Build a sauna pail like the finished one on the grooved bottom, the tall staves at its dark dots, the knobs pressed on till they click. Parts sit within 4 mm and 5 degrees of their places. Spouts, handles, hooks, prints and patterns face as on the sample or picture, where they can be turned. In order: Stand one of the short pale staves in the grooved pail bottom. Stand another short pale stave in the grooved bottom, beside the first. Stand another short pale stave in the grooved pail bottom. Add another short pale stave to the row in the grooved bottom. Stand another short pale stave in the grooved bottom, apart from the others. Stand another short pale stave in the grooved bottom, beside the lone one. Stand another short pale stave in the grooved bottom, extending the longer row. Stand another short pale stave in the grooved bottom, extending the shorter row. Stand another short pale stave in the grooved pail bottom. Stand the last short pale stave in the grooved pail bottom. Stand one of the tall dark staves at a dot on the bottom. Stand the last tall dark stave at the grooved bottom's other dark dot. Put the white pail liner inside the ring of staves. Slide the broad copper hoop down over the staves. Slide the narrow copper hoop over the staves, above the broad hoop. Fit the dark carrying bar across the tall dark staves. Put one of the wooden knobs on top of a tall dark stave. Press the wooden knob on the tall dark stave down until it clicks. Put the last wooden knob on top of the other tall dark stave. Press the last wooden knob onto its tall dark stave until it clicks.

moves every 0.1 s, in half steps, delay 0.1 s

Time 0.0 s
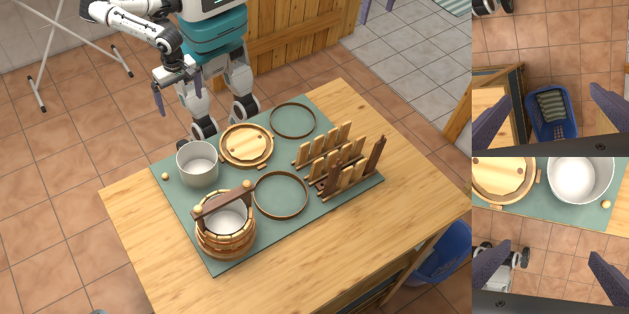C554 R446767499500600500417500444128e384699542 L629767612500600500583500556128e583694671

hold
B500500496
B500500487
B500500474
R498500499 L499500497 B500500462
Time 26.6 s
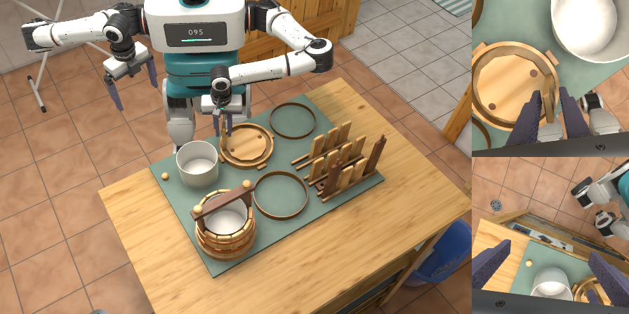C554 R413751495500600500571500570128e345707517 L480794490499600500400499500030e555718501

L500440500
L504434499500500500503
L513446498501504498500
L531466496501512498500
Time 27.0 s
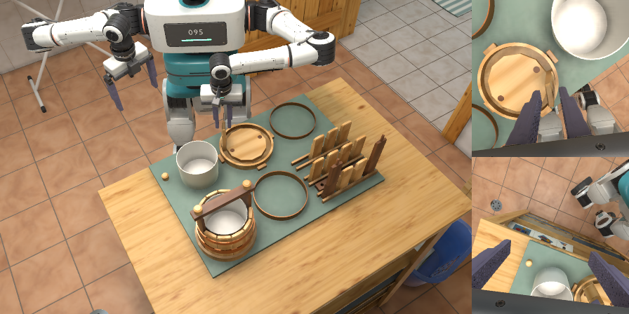C554 R413751495500600500571500570128e345707517 L481783490499600500400499500030e555712503

L552486491500520500500
L577498487500528500500
L599502485500536500500e576514555
L610502482500542500500
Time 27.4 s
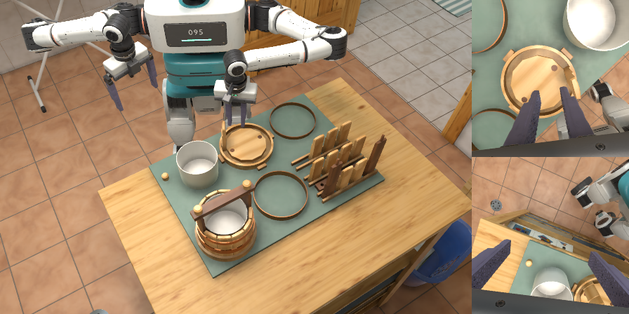C554 R413751495500600500571500570128e345707517 L495779488499600500402499518033e565713509

L615500482501544498500
L617500482501544498500
L617500481501544498500
L617500481501544498500
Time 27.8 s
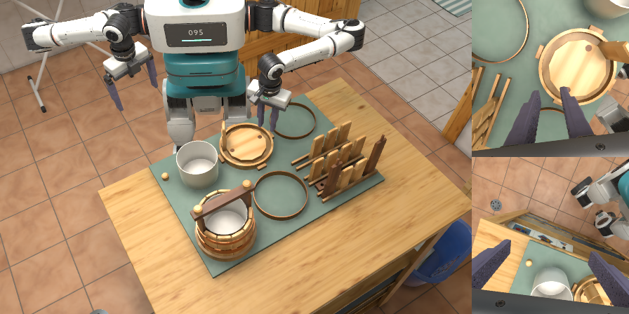C554 R413751495500600500571500570128e345707517 L517779484499600500411499545033e581718524

L617500481499544497500
L613500481499544497500
L608500483499542497500
L592502486500536500500e516506538
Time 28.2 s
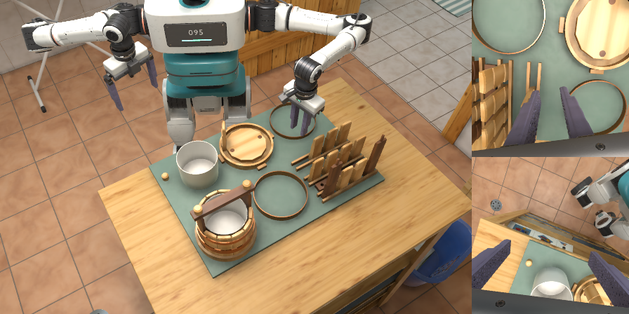C554 R413751495500600500571500570128e345707517 L547779480499600500434500575033e590723538

L571502487501528498500e509502522
L546508491499518497500e504502512
L523516495499510497500
L509516499
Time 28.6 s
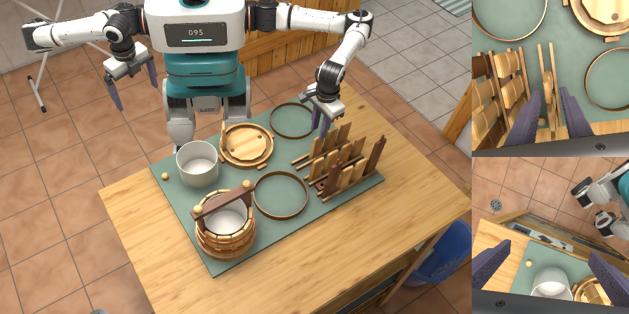C554 R413752495500600500571500570128e345707517 L560781478500600500448500586033e593724544

hold
L500502500500500500500
hold
hold
L498508499
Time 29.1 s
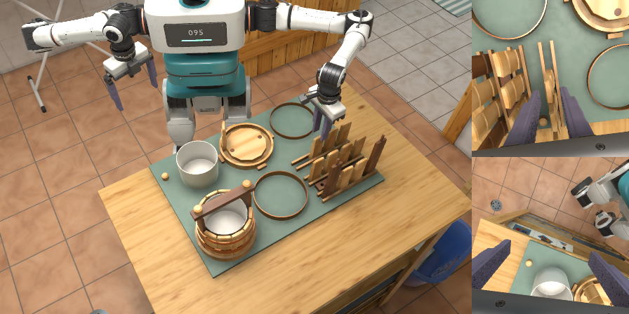C554 R413751495500600500571500570128e345707517 L561782478500600500449500586033e593725545

L499518497
L499534497
L498546499
L500550500
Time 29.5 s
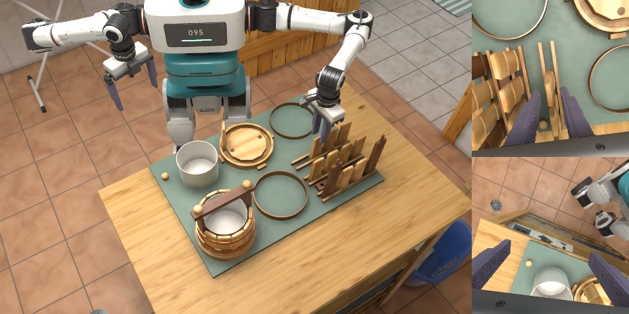C554 R413751495500600500571500570128e345707517 L561786477500600500449500586033e593726545

L500544500
L500532500
L500522500
L500510500
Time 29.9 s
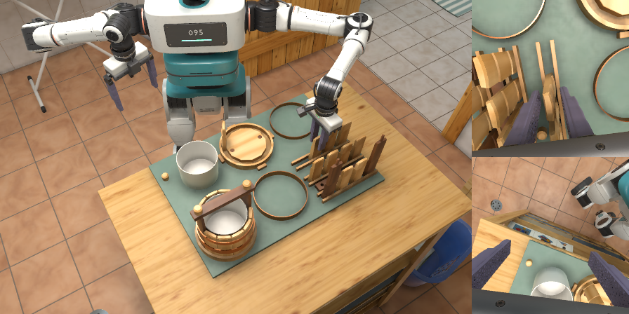C554 R413751495500600500571500570128e345707517 L561796477500600500449500586033e593728545

hold
L500500500
L500500500500502500467
hold
hold
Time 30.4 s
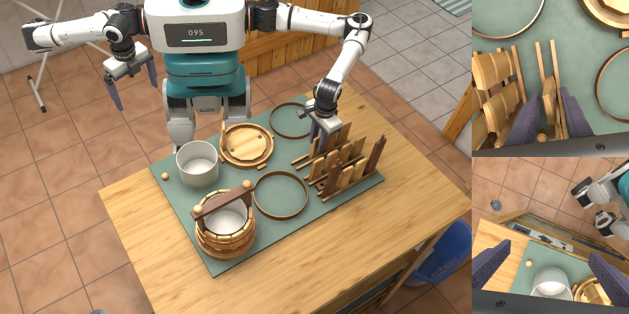C554 R413751495500600500571500570128e345707517 L561797477500600500450500586033e593728545

hold
hold
hold
L500496500
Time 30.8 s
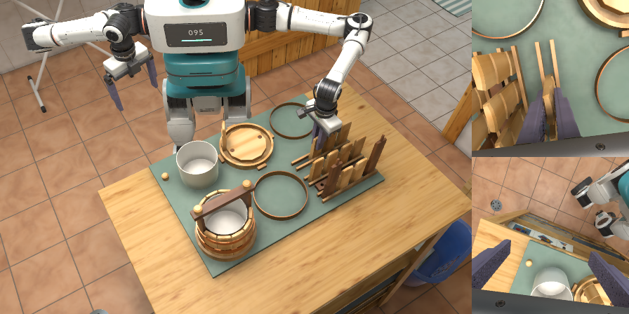C554 R413751495500600500571500570128e345707517 L561797477500600500450500587014e593728545

L500490500
L500480500
L500468500
L500466500
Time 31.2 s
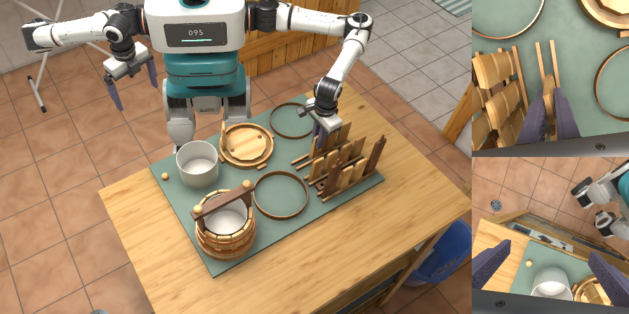C554 R413751495500600500571500570128e345707517 L561795477500600500450500587014e593728545

L500474500
L500486500
hold
hold
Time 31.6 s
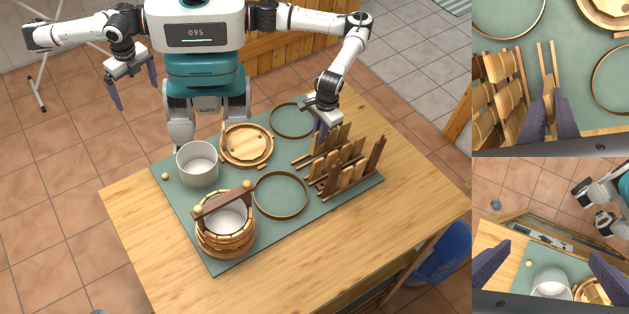C554 R413751495500600500571500570128e345707517 L561789477500600500450500587014e593727545

hold
L497488501500498500500
L490478503
L469480510500494500500
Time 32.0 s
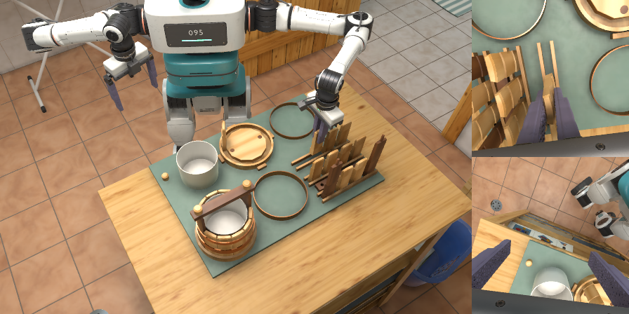C554 R413751495500600500571500570128e345707517 L560787478500600500449500586014e593727545

L446488519500488500500
L420494529502484501500e493488483
L400498536502480501500e487486470
L388500540500478500500e481484459
